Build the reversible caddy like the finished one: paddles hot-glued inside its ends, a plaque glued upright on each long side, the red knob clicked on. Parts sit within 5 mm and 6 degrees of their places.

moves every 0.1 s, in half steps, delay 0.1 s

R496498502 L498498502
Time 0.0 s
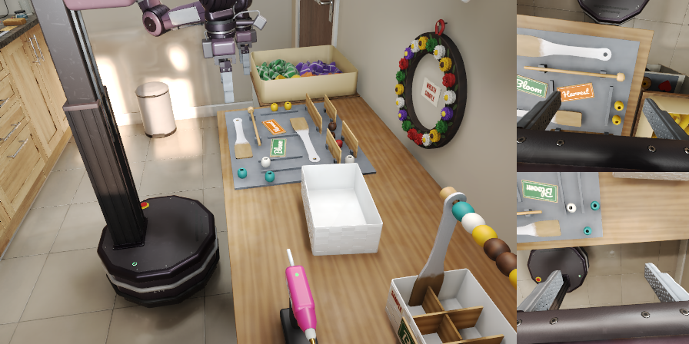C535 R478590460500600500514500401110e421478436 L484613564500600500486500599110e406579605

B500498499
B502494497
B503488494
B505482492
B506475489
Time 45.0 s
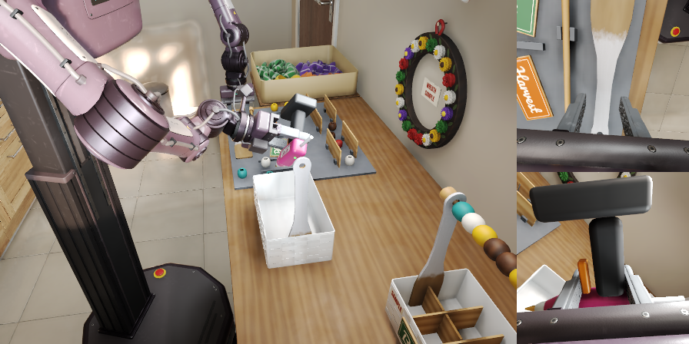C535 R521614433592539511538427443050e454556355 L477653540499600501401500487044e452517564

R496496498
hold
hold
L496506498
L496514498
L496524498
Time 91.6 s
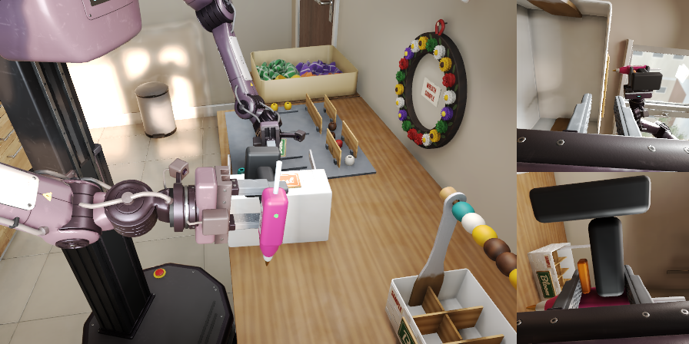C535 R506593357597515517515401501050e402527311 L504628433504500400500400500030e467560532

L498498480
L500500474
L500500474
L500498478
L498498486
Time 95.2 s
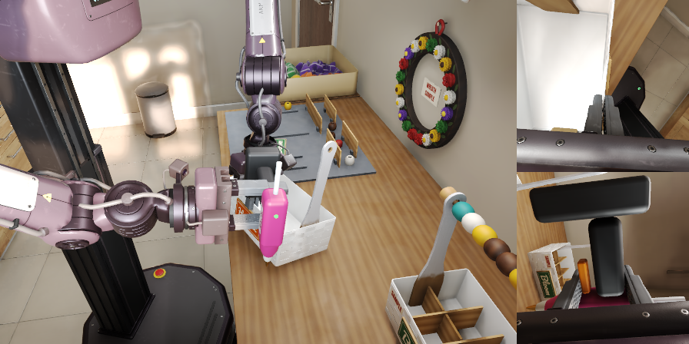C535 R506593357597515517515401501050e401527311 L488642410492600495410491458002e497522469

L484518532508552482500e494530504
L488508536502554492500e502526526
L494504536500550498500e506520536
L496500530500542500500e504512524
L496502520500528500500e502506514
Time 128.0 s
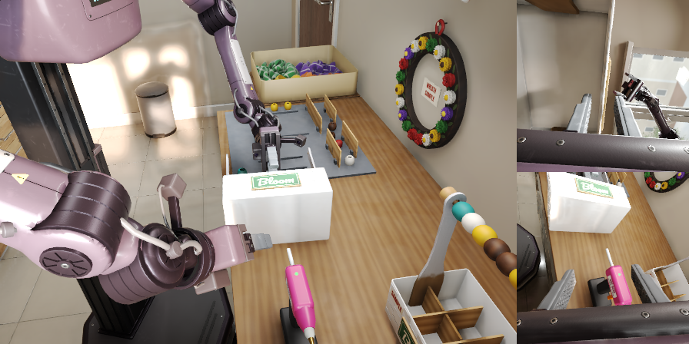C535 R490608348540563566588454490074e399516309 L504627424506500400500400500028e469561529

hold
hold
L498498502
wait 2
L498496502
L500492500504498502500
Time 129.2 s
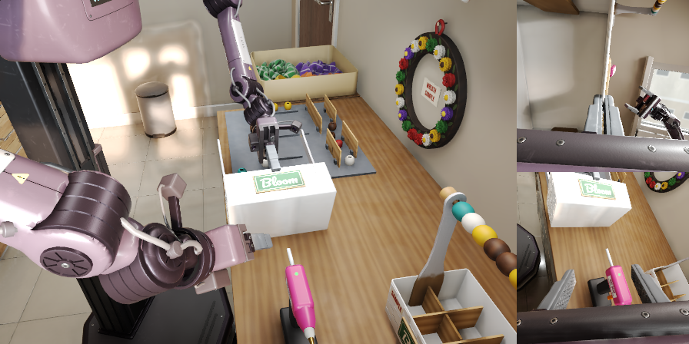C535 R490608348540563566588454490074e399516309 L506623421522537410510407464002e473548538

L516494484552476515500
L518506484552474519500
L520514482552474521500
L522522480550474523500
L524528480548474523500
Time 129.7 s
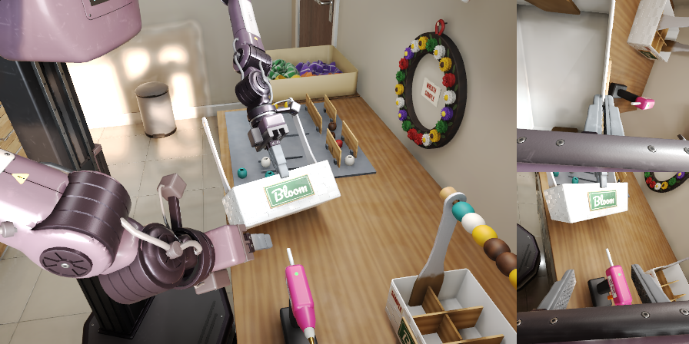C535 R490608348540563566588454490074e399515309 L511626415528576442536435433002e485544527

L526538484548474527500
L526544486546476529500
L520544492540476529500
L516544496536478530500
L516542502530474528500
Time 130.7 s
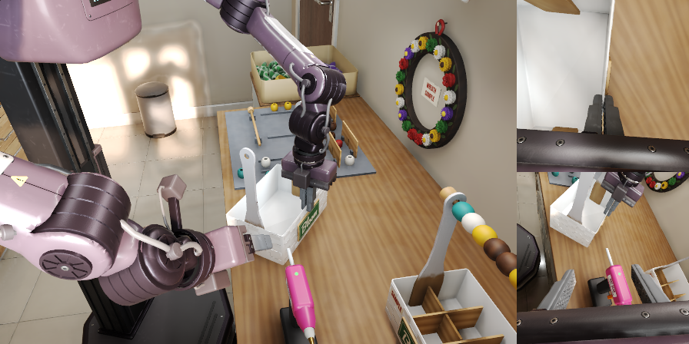C535 R490608348540563566588454490074e399515309 L523645415500600500589500454002e490547475

L500504510500490500500
L500502504500496500500
R498498500502500500500
L498500502
hold
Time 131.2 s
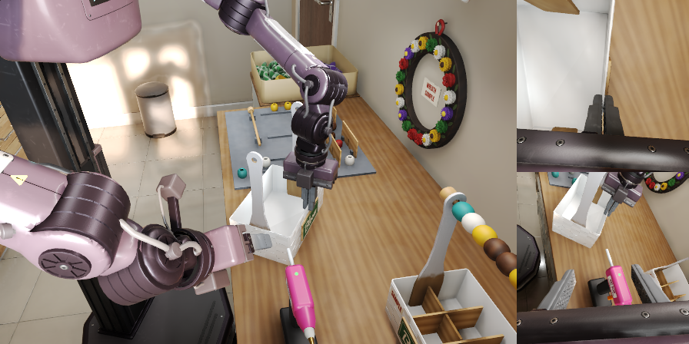C535 R490608348540563567588455490074e399515309 L523646415500600500590500457002e489547475

hold
L498502502500500500524
hold
hold
hold
hold
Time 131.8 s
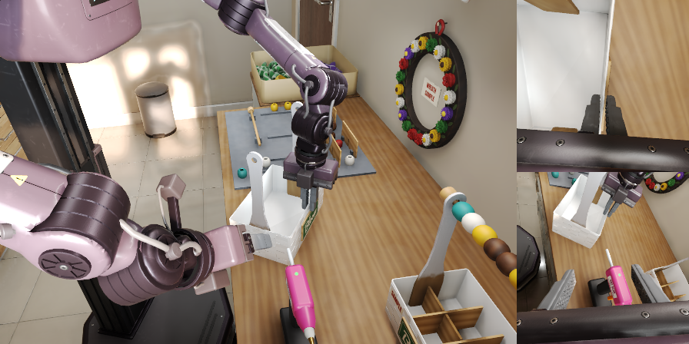C535 R490608348540563567588455490074e399516309 L524646415500600500590500457022e489547474

hold
L496492504
L496486506
L502476506
L512462508500506500500
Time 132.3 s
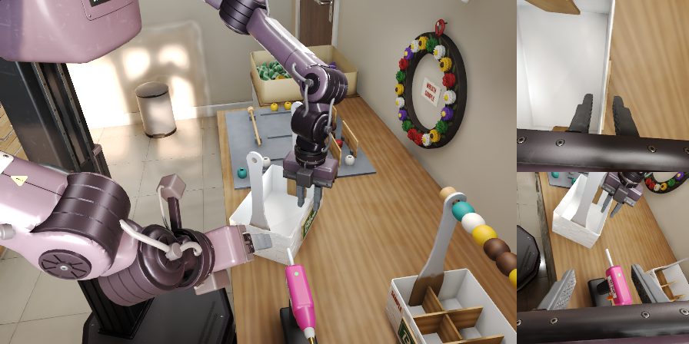C535 R490608348540563567588455490074e399515309 L524643416500600500590500456026e490546476

L528454520500518498500
L548454535500532496500
L561458555502546492500
L565466577504560488500
R498498504 L559472595508568488500
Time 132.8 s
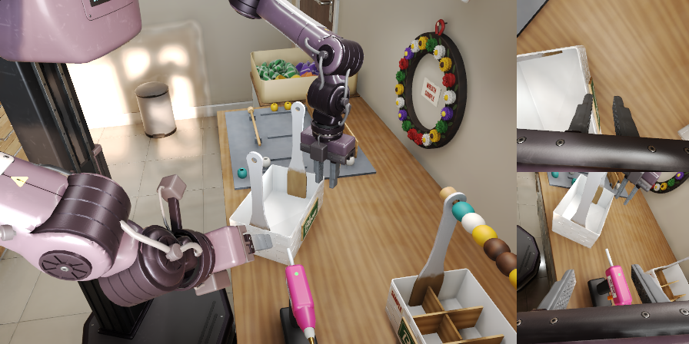C535 R490608348540563567588455490074e399515309 L538633427506600501568496427026e496538486

L545478607510572486500
L530484614512576486500
L518490618516576486500
L510492618516574488500
L500494618516570492500e483460594
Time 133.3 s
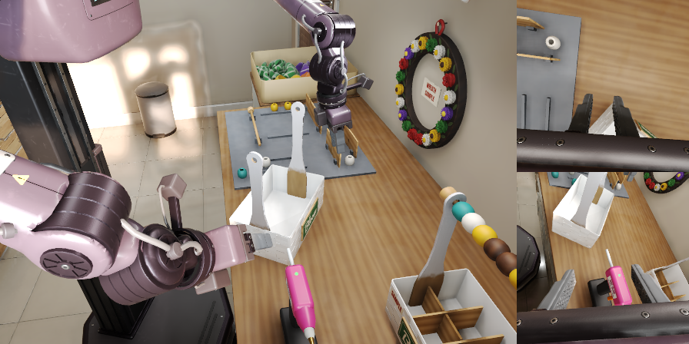C535 R490608348540563567588455490074e399515309 L546629459521598504503503400026e497529514

L494494618514568494500
L490496618512568496500
L486496618510566498500
L480496616506564500500
L476496614504562500500
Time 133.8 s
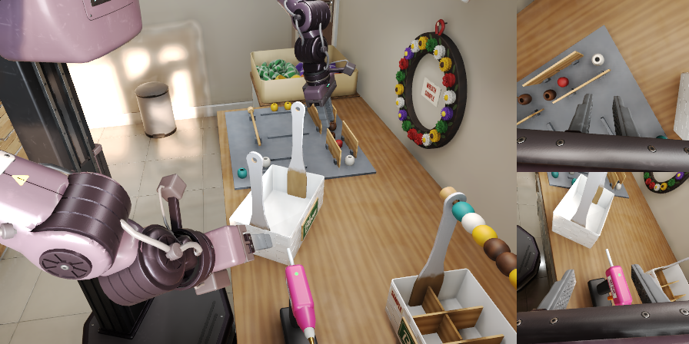C535 R490608348540563567588455490074e399516309 L543628491525597499443514419026e485519541

L474494612502558500500
L470492610498554502500
L464492611494546506500
L459490609490534508500
L455488607490520508500
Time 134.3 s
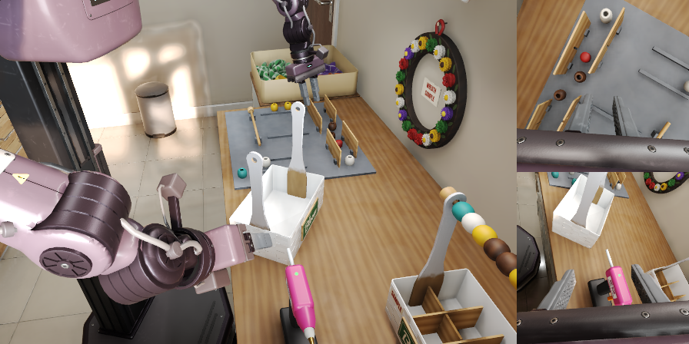C535 R490608348540563567588455490074e399516309 L535626522519597484413509452026e466514558

L451486601490508508500
L447484593492502508500
L451486577494500506500
L465490552496500504500
L476494528
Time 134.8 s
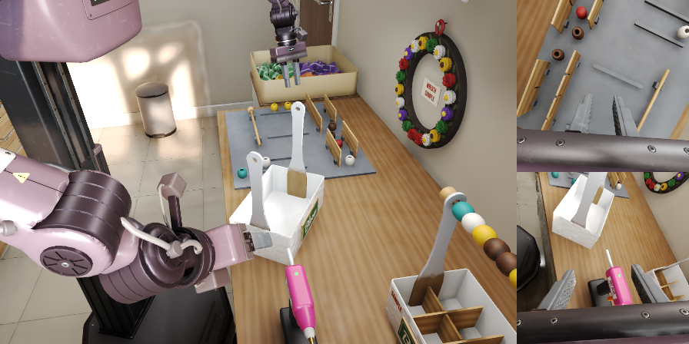C535 R490608349540563567588454490074e399516309 L522622546512596476411500455026e452512565

L490498510
hold
hold
hold
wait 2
L498498498
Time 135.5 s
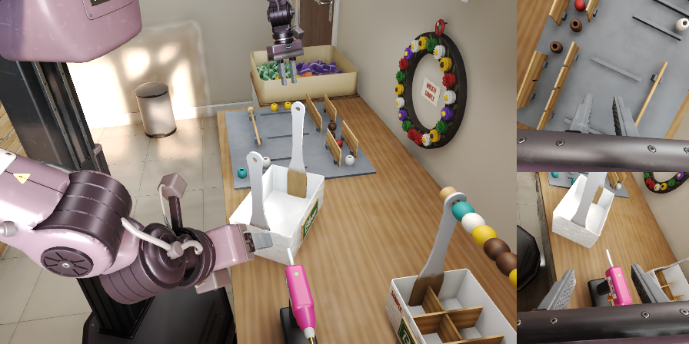C535 R490608349540563567588455490074e399516309 L521622546512597477411500455026e451512565

hold
hold
hold
B499503497
B495511488
B489523475
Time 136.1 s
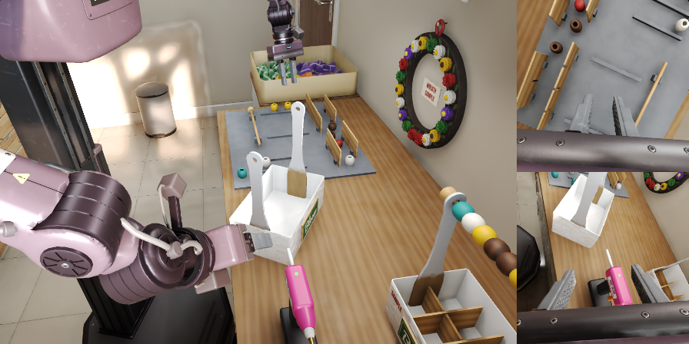C535 R489608348541563566588455489074e397516311 L522622546511597477410500456026e452512566

L496500506 B483536462
B480546452
B478551446
B477553444
B478551445
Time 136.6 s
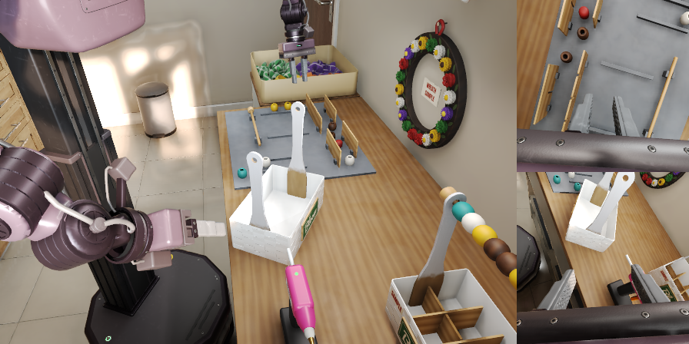C535 R467607360551563558585454474074e369516341 L533622549507597475404500472026e470512581

B480546450
B484537459
B488527471
B494514485
hold
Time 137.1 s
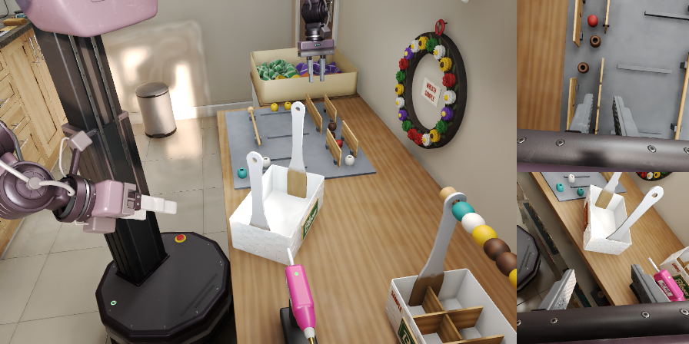C535 R451607373560563549580454461074e352516366 L545623549503597474401500487026e486512590

hold
hold
hold
hold
hold
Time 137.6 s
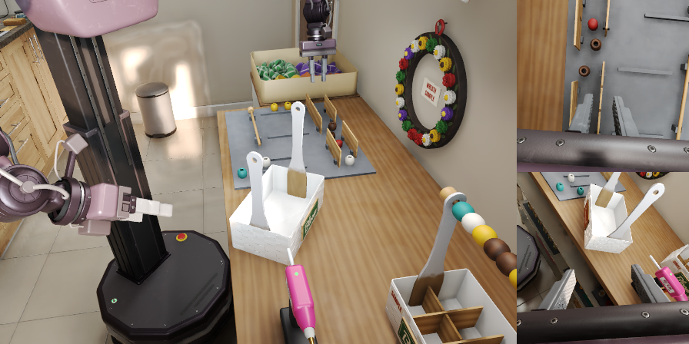C535 R450608372560563550580455461074e352516365 L545622548503597475401500488026e485512589

hold
hold
hold
hold
L498512506502500500500
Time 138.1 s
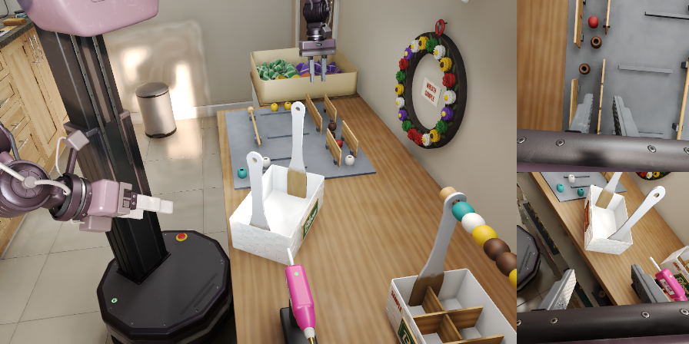C535 R450608372560563550580455461074e352516365 L545622549503597474401500487026e485512590

L500528516506502500492
L500546528512502502500
L499558540518502502500
L493560554522502502500
L487554560526500504500
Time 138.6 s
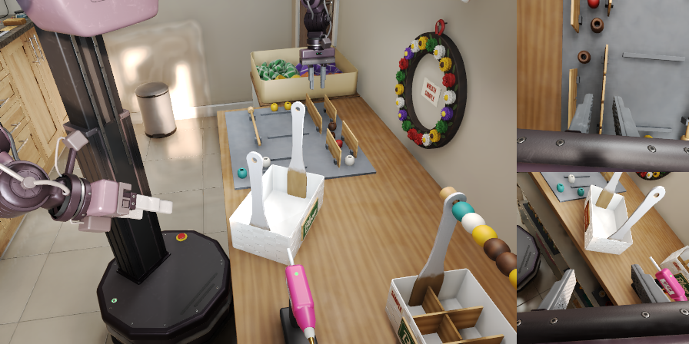C535 R450608372560563550580455461074e352516365 L545634556501599485401500489023e491515584

L487540550522498502500
L490526534516496500500
L492512518
hold
hold
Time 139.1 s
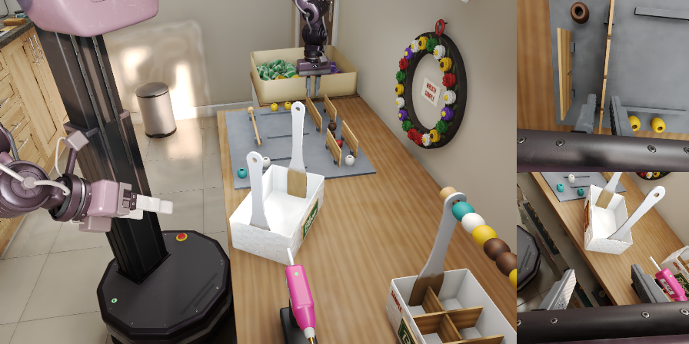C535 R450608372560563550580455461074e352516365 L543642566500600500401500487018e494517581

hold
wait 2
L498506502
L498514502
L496524502502500500500
L498530500
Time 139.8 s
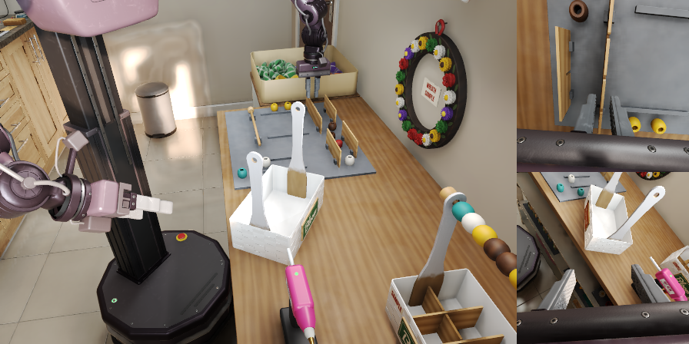C535 R450608372560563550580455461074e352516365 L543645566500600500401500487018e495519579

L498530500
L500524500
L498516500
L498510500
L498504502
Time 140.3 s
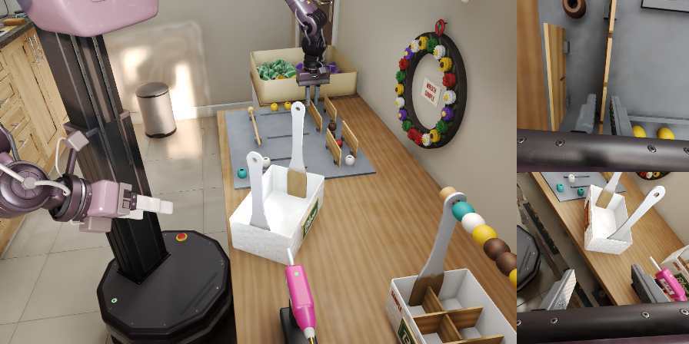C535 R450608372560563550580455461074e352516365 L543652566500600501401500487018e497523576

hold
hold
L498498500500500500482
hold
hold
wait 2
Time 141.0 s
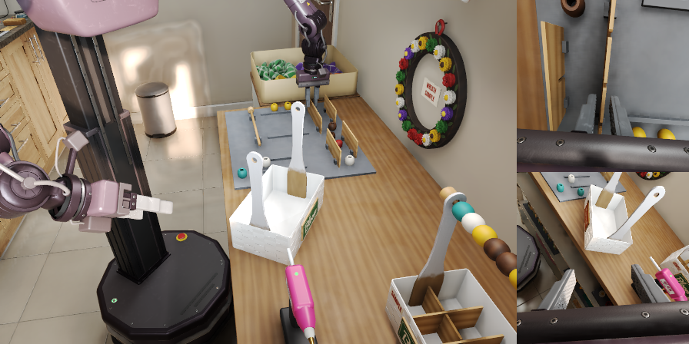C535 R450608372560563550580455461074e352516365 L543652566500600501401500487003e497523576

hold
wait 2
L498494500
L498490500
L498480500
L496468496
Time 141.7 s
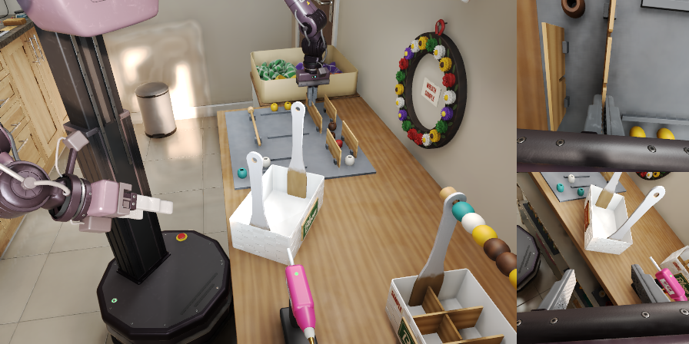C535 R450608372560563550580455461074e352516365 L543651566500600501401500487003e497521577

L488458478
L475452458
L461452431500502502500
L451458407
L445462395498504502500
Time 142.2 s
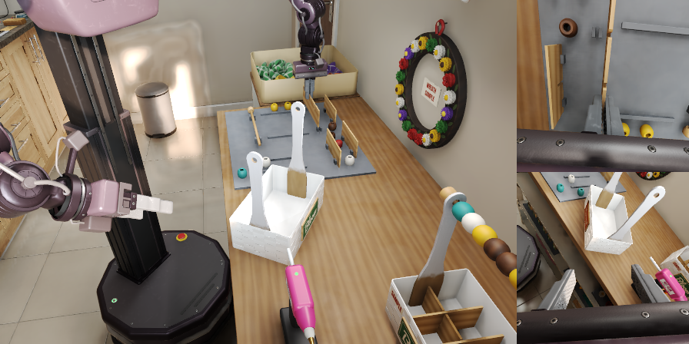C535 R450608373560563550580455461074e352516365 L537639554500600501401500488003e493516582

L441466395498508504500e514490488
L439468393496512504500
L441470393496514504500
L439474393496514506500
L439476393496514506500
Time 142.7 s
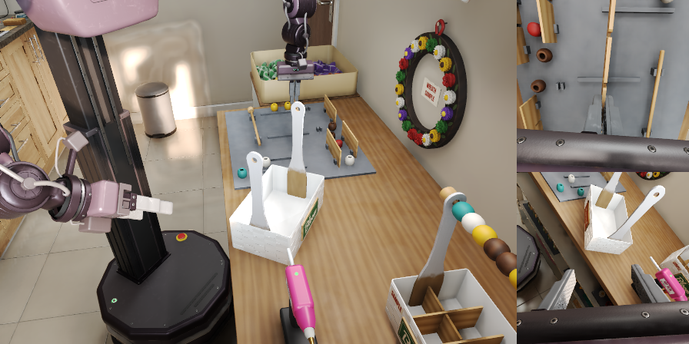C535 R450608372560563550580455461074e352516365 L520630524497600498400496498003e498515577

L436478391496516506500
L438478391494518506500e543504429
L440480391494520506500e543504419
L442480389494522506500
L444482389494522504500
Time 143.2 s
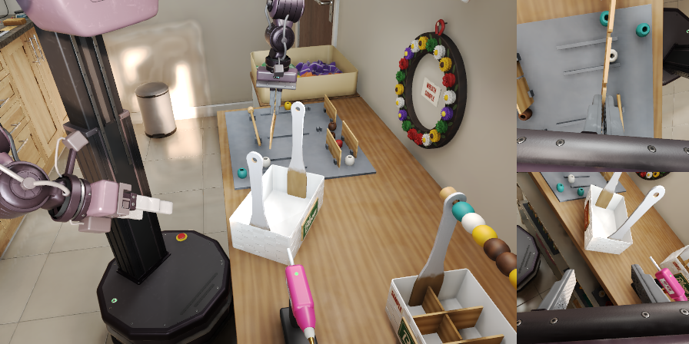C535 R450608372560563550580455461074e352516365 L504625493490599495402491516003e509517557

L448482387494524502500
L454482387494528502500
L462484385496530498500
L472486382498532494500
L482488382498536494500
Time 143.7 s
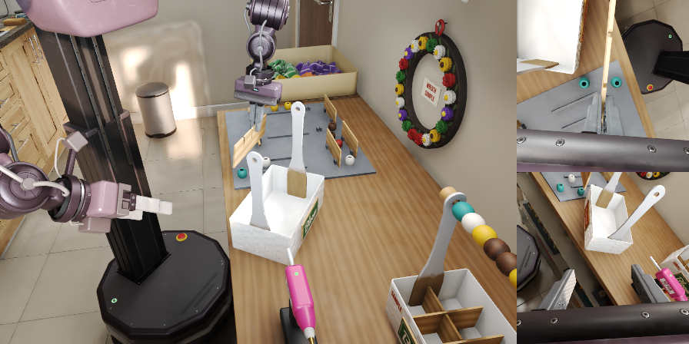C535 R450608372560563550580455461074e352516365 L491620460488599495409492541003e514520526

L498492388500538490500
L517498398500538488500
L539508415502536488500
L557518437502532490500
L571530463502522492500
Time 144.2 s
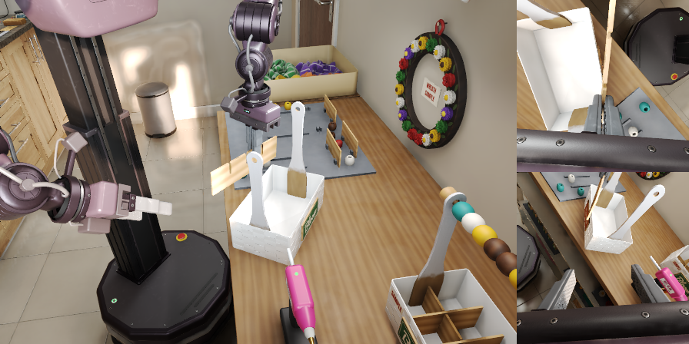C535 R450608372560563550580455461074e352516365 L496621431496600499429498570003e506519497

L576536483500514494500
L562532497500508496500
L544522505
L520510506
L502502504
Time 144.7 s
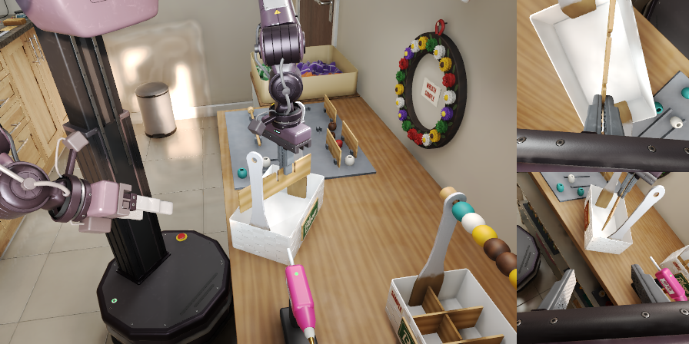C535 R450608372560563550580455461074e352515365 L512629427500600501436500577003e502522491

L498498504
hold
hold
hold
L500498504
L500498506
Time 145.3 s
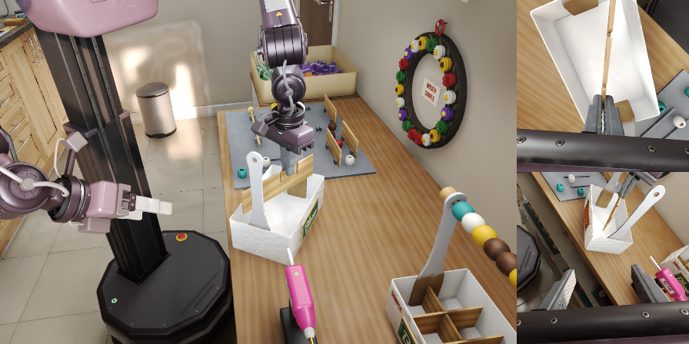C535 R450608372560563550580455461074e352515365 L512629427500600500436500577003e502522491

hold
hold
hold
L498508502
L498520502500500498500
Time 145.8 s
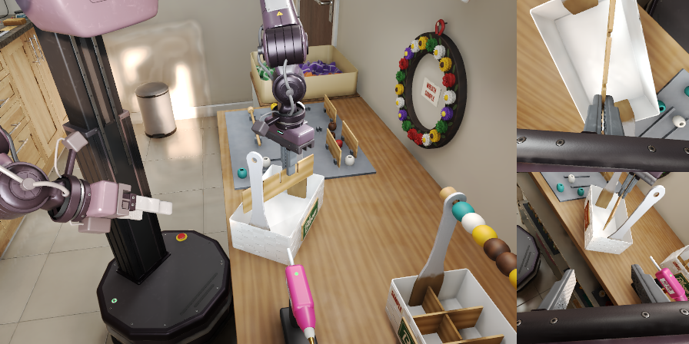C535 R450608372560563550580455461074e352515365 L513630428500600500436500577003e502523491

L498536504500498498500
L498546506500496500500
L496552506500490500500
L494552506498482498500
L494548508498472498500
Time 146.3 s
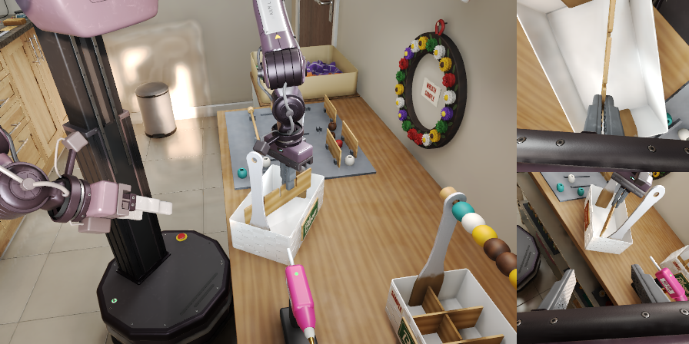C535 R450608372560563550580455461074e352515365 L512643428501600501430500571003e498531489

L492540508500468500500
L492532508500468500500
L492524508500470500500
L494514506498476500500
L496510506498484500500
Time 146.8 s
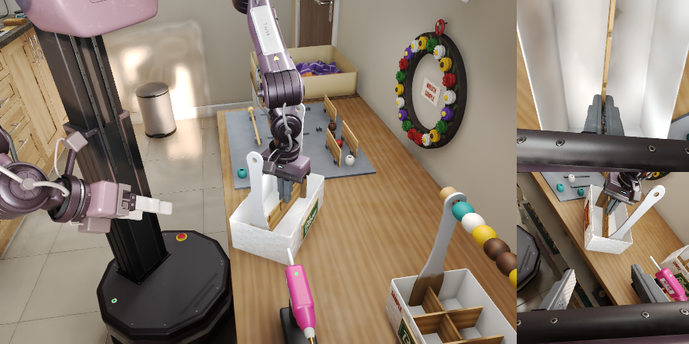C535 R450608372560563550580455461074e352515365 L510652429501600501412500548003e494539488

L498506506500490500500
L496506504500494500500
hold
L498502504
hold
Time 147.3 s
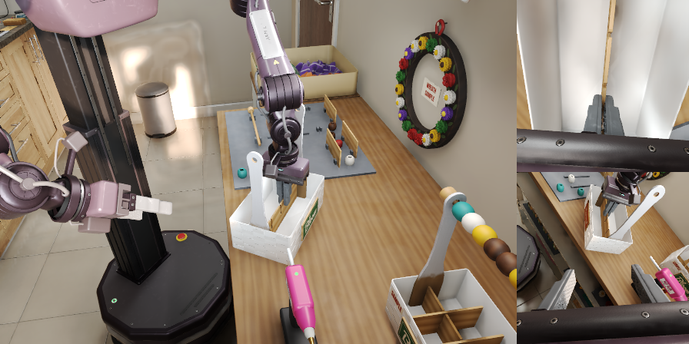C535 R450608372560563550580454461074e352515365 L510653429501600501410500543003e493540488

hold
L498502504500500500513
hold
hold
hold
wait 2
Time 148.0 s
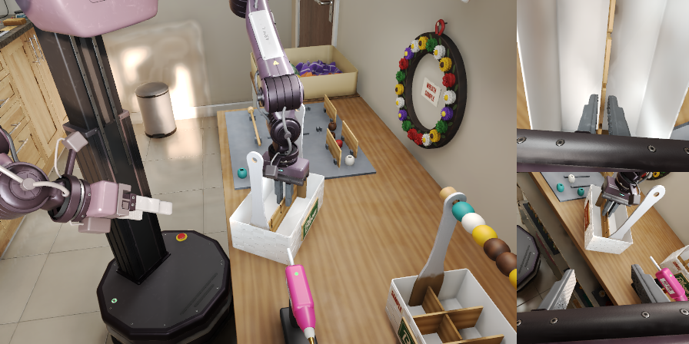C535 R450608372560563550580455461074e352516365 L510654429500600501410500543016e492541487

L500492504
L500484504
L498470504
L496454506
L488438512
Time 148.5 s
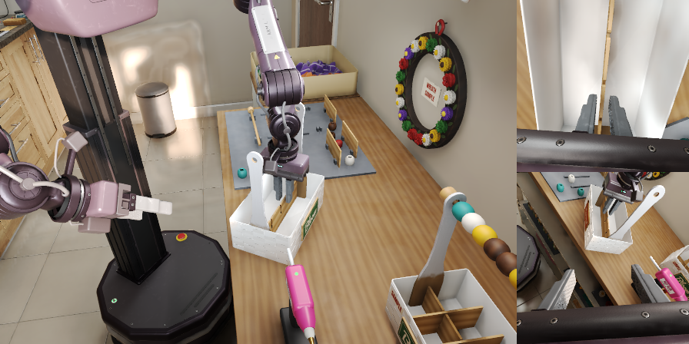C535 R450608372560563550580455461074e352515365 L510648430501600501410500543016e497536490

L472428522500498498500
L459430541498496496503
L447440559496494496500
L451456571494494494500
L467470580492494490500
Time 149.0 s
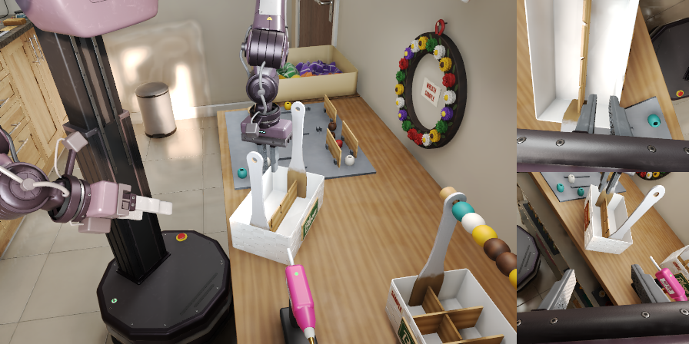C535 R450608372560563550580454461074e352515365 L499631442505600497408506540016e509527508

L489484584492494486500
L513494588490494484500e517484584
L535506590486492484500e511484598
L553514589484488486500
L567514585484480496500
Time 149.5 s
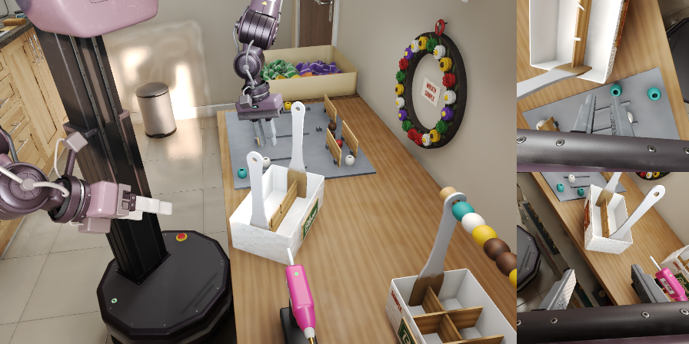C535 R450608372560563550580455461074e352516365 L505630465520597487408523530019e513523536

L579514579484472508500
L587512569484466518500
L591510563486464526500
L593512559490468526500
L595518559492476520500
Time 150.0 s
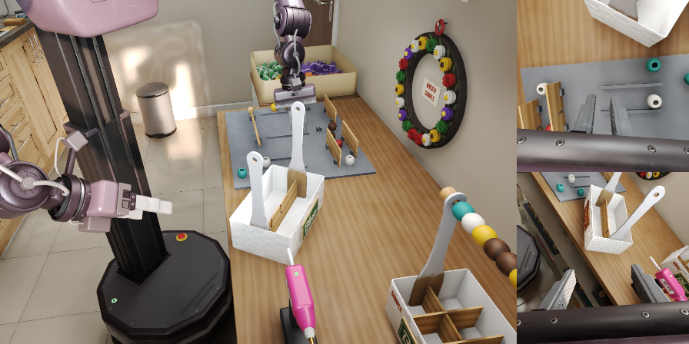C535 R450608372560563550580455461074e352516365 L532635486507597479400506496019e508521557

L591522557494484514500
L585524555496488508500
L571520545498492504500
L546514531
L524508518500498500500
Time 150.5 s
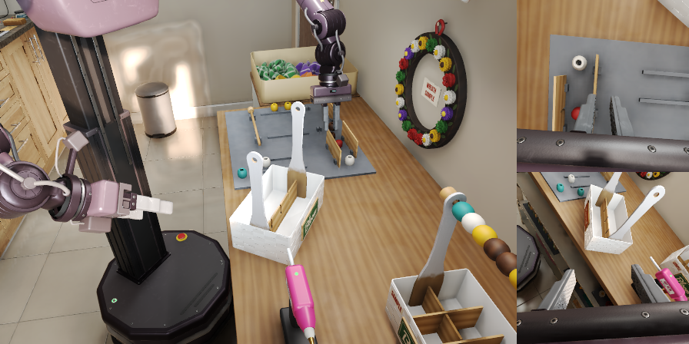C535 R450608372560563550580455461074e352516365 L551640497503597476401500487019e508524556

L508502508
hold
hold
hold
hold
L498500498
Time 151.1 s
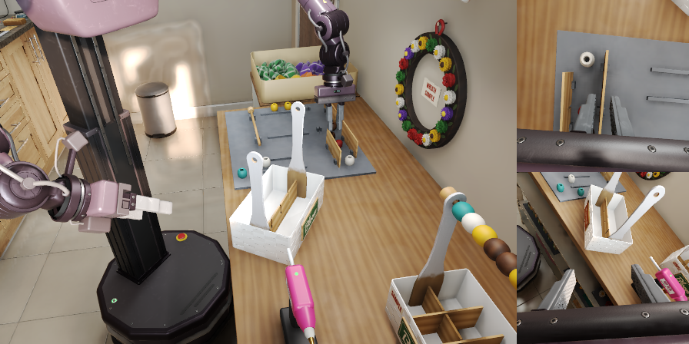C535 R450608372560563550580455461074e352516365 L552640498503597476401500487019e508524556

hold
hold
L498498502
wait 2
L498504506
L496510512
